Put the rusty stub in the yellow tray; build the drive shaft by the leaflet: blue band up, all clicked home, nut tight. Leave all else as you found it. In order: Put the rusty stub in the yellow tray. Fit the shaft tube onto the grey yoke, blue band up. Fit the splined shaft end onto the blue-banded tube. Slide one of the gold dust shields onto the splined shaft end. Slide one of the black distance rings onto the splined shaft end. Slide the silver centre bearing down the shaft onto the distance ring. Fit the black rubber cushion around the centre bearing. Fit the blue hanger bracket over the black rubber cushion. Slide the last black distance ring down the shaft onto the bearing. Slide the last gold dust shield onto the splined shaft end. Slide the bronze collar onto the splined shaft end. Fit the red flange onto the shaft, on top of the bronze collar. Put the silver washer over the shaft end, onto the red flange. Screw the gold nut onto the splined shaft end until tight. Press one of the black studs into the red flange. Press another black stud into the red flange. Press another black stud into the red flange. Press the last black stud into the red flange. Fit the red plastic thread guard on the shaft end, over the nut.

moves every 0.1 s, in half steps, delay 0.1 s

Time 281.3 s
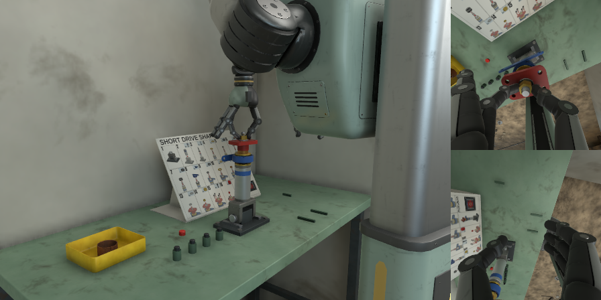C509 R579533564500600500590500457063t500459644i523540646m500540646r477539647e647437547 L517528524499600500597500526016t500518645i523410640m500483646r477411640e486412466

Lt500470484i500503502r500501500
Lt500477489m500535481
Lt500492497i500501500m500513495r500499500
Lt500501500i500499499m500500501r500499500
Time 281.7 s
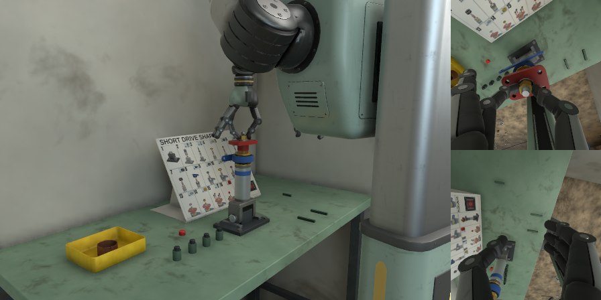C509 R579533564500600500590500457063t500459644i523540646m500540646r477539647e647437547 L517528524499600500597501525017t500519645i523414642m500483647r477412640e486412466

Lm500499500r500499500
hold
Lt500500499m500499499
Lt500502499m500498499
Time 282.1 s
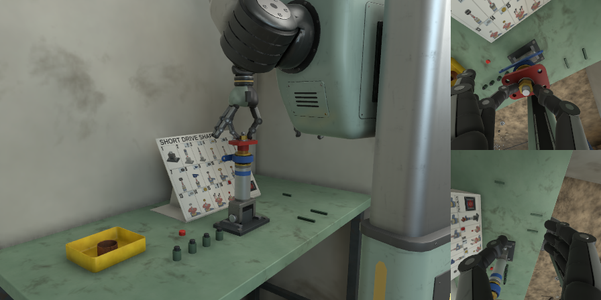C509 R579533564500600500590500457063t500459644i523540646m500540646r477539647e647437547 L517528524499600500597500524022t500521645i523413641m500481647r477411640e486412466

Lt500503499m500496499
Lm500497500
hold
L500498498500494500500t500503500i500495497m500497500r500496497
L500498498500464500500t500506500i500490493m500494500r500491493
